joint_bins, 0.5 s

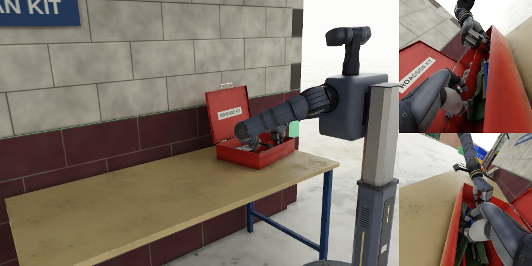R joints 59 27 -68 53 117 -75 -78, 562 -116 84, -21 22 -95, 0 97 23, 0, tips 15 41 125, 22 55 126, 7 45 63, -10 43 56, -22 42 51. L joints 59 36 -94 86 -15 -10 71, 611 48 68, 45 -24 -86, -48 75 -46, 13, tips 15 -27 124, 15 -66 125, 6 -44 75, -10 -40 66, -21 -39 60. Torso joints 782. Base. Camera -775 1375 697, 80 -54 -25, -56 -82 -4

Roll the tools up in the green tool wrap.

129 125 128 122 129 123 127 1 128 128 128 128 128 128 128 128 128 128 128 128 128 128 128 127 127 129 126 127 129 128 34 128 128 128 128 128 128 128 128 128 128 128 128 128 128 128 128 128 128 128
